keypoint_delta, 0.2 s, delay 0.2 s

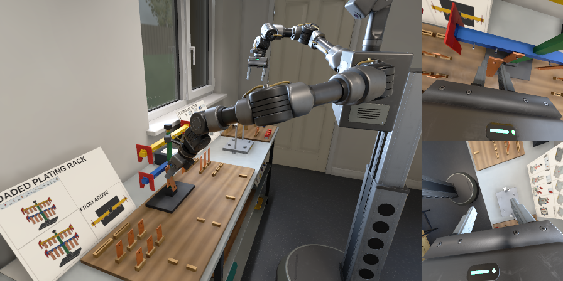R 267 178 1530, -17 92 -34, -90 -1 43, 76. L -154 469 861, -53 82 22, 38 0 92, 25. Base. Camera 654, 0 36 93, 100 -1 0

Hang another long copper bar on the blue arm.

R500500500 L485508507489501478508501522 B500500500
